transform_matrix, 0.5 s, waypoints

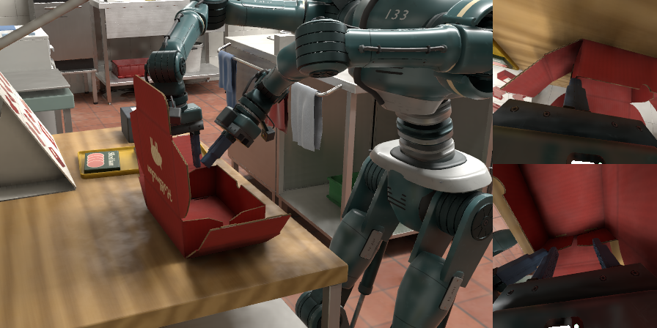R 504 -133 86, -8 1 -100, 99 -6 -8, 66. L 439 -130 87, 72 -4 -69, 5 100 0, 0. Base. Camera 930 996 523, -43 -83 -34, -89 46 0
right matrix: 0.061 0.995 -0.081 0.504 0.998 -0.060 0.007 -0.133 0.002 -0.081 -0.997 0.086; gripper: 0.066
left matrix: -0.694 0.052 0.718 0.439 0.035 0.999 -0.038 -0.130 -0.719 -0.001 -0.695 0.087; gripper: 0.000
base: 0.000 0.000 0.000

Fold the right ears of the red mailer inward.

right matrix: 0.067 0.998 -0.007 0.499 0.998 -0.067 -0.002 -0.133 -0.002 -0.007 -1.000 0.078
left matrix: -0.723 0.057 0.688 0.417 0.031 0.998 -0.050 -0.113 -0.690 -0.015 -0.724 0.108; gripper: 0.040
